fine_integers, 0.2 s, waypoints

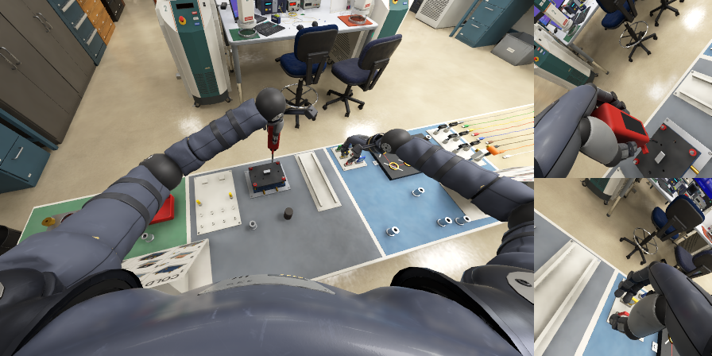R 576 -337 152, 0 0 -100, 97 24 0, 25, tips 15 27 125, 24 67 126, 6 66 125, -10 40 66, -22 39 60. L 582 -35 268, -3 1 -100, -99 11 3, 36, tips 13 -20 124, 22 -71 125, 4 -72 126, -13 -71 121, -28 -67 109. Base. Head 0 59. Camera 119 0 735, 52 0 -85, -1 -100 0
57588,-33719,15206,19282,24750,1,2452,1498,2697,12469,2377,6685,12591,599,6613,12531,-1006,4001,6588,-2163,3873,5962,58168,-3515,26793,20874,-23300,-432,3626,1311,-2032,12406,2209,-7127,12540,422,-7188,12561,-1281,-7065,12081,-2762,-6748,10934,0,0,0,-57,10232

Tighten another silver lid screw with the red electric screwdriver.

57575,-33722,15191,19284,24757,9,2504,1527,2654,12466,2375,6690,12590,595,6586,12522,-1012,3999,6541,-2140,3870,5966,60082,-5483,26309,19684,-24321,-346,2121,1595,-5153,11400,2189,-5737,12183,365,-6369,12326,-1193,-6373,11892,-2753,-6734,10932,1,0,-3,-59,10228
